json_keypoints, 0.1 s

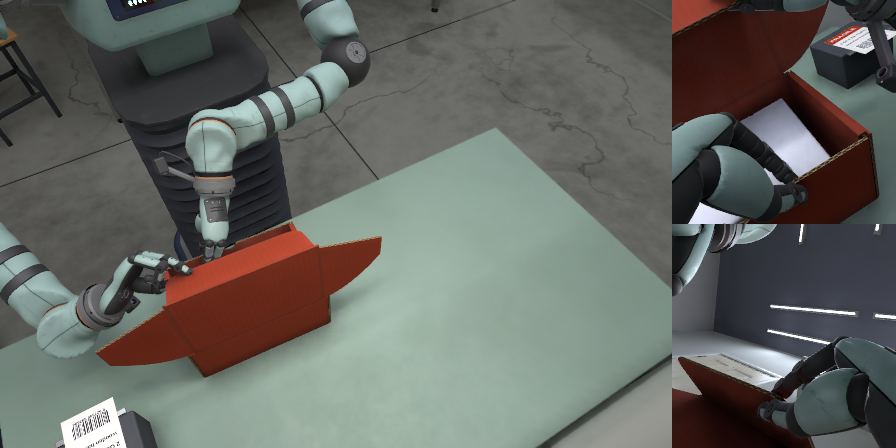R 533 -171 228, 64 77 2, -43 34 83, 0, tips 17 37 104, 17 49 106, 5 38 53. L 427 -129 107, -4 -38 -93, -100 9 0, 0, tips 13 -35 104, 14 -44 105, 5 -38 52. Base. Camera 916 -137 800, -51 28 -82, 50 87 -2
{"right": {"points": [456.3, -263.8, 226.3, 537.3, -174.9, 219.9, 528.7, -168.1, 236.6], "thumb": [17.4, 37.3, 104.2], "index": [17.3, 49.2, 105.9], "middle": [5.4, 38.0, 53.1]}, "left": {"points": [431.6, -84.1, 217.6, 417.3, -128.2, 106.5, 437.2, -130.1, 106.5], "thumb": [13.0, -34.5, 103.7], "index": [13.9, -44.2, 104.7], "middle": [5.4, -38.0, 52.5]}, "base": [0.0, 0.0, 0.000]}

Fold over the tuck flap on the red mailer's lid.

{"right": {"points": [446.0, -258.9, 264.3, 527.6, -173.9, 239.1, 525.3, -168.4, 258.2], "thumb": [14.2, 36.8, 103.2], "index": [13.6, 50.7, 106.0], "middle": [5.3, 38.0, 53.1]}, "left": {"points": [431.5, -84.2, 217.3, 416.8, -128.3, 106.2, 437.1, -130.2, 106.2], "thumb": [13.0, -33.4, 103.8], "index": [13.9, -45.3, 104.8], "middle": [5.4, -37.5, 53.0]}, "base": [0.0, -0.1, 0.000]}
